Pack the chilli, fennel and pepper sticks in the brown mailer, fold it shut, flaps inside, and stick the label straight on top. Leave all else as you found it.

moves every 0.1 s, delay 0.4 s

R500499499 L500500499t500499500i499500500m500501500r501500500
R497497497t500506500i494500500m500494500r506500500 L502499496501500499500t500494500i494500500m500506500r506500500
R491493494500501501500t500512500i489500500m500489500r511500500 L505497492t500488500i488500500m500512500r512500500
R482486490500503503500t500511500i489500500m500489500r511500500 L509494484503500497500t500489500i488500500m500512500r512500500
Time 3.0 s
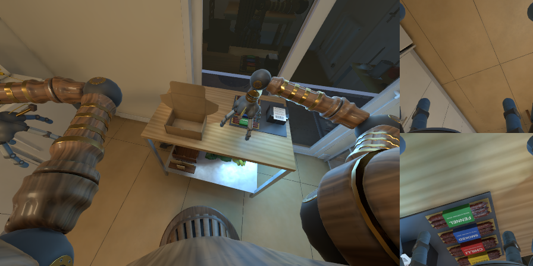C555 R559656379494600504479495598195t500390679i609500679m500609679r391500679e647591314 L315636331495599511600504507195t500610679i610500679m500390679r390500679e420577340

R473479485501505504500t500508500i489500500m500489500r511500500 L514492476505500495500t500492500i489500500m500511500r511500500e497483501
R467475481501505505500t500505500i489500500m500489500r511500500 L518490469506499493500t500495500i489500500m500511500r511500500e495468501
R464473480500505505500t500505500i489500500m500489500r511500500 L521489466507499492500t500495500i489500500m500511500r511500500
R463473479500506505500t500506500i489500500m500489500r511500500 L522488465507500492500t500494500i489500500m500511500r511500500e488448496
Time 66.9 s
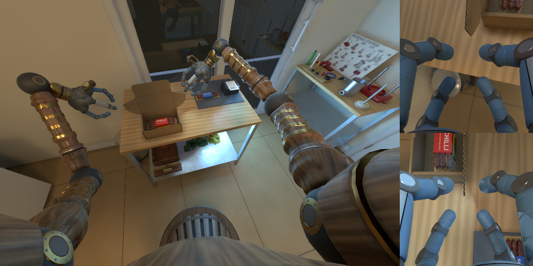C555 R483635427437576482531546583056t500462679i538500679m500537679r462500679e582600352 L375637390542581541586478455056t500538679i538500679m500462679r463500678e386645288

L509496508495506494500e491478514
L506496505497503496500e495485509
L503497501499501498500
hold
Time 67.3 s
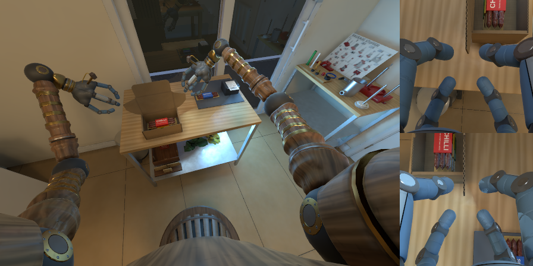C555 R483635427437576482531546583056t500462679i538500679m500537679r462500679e582600352 L380635395558578525575461447056t500538679i538500679m500462679r463500678e377633293

hold
hold
hold
hold
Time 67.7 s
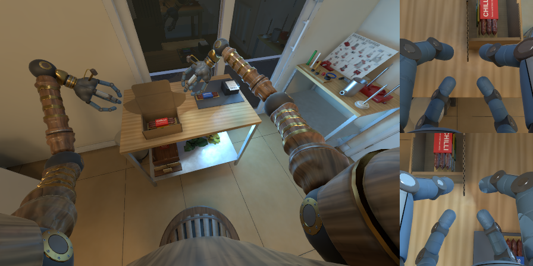C555 R483635427437576482531546583056t500462679i538500679m500537679r462500679e582600352 L382634397563576519571455446056t500538679i538500679m500462679r463500678e374627297

L503499499
L504498499
hold
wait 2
R496505496t500505500i495500500m500495500r505500500 L506505500t500495500i495500500m500505500r504500500e498499499
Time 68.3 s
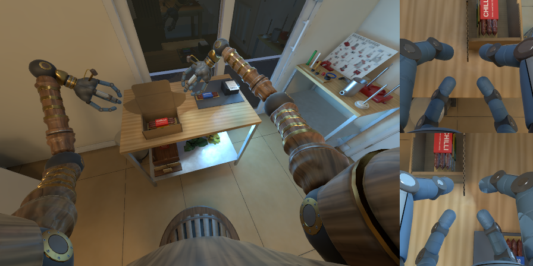C555 R483635427437576482531546583056t500462679i538500679m500537679r462500679e582600352 L382635397563576519571455446056t500538679i538500679m500462679r463500678e374627296

R490511494 L512512502e497501496
R487514493t500505500i495500500m500495500r505500500 L514515502t500495500i495500500m500505500r504500500e496502495
R487514494t500505500i494500500m500494500r505500500 L514515502t500495500i495500500m500505500r504500500e496502494
R488515494t500505500i495500500m500495500r505500500 L514514502t500495500i495500500m500505500r504500500e496501495
R489513495t500505500i494500500m500494500r505500500 L513512502t500495500i495500500m500505500r504500500e496499496
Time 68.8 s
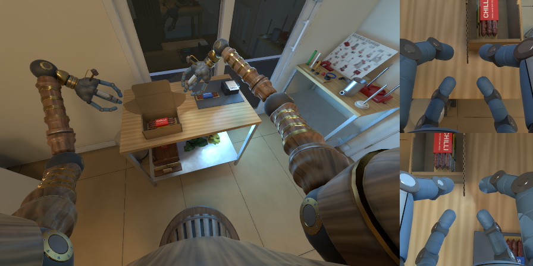C555 R482636427437576482531546583054t500463679i537500679m500537679r463500679e581600352 L384635397563576519571455446054t500537679i537500679m500463679r463500678e374628296

R494508497t500505500i494500500m500494500r506500500 L508507501t500495500i495500500m500505500r504500500e495497498
R499503498t500505500i494500500m500494500r506500500 L504502499t500495500i495500500m500505500r504500500e495496499
R501500498t500505500i494500500m500494500r506500500 Lt500495500i495500500m500505500r504500500
Rt500505500i494500500m500494500r506500500 Lt500495500i495500500m500505500r504500500
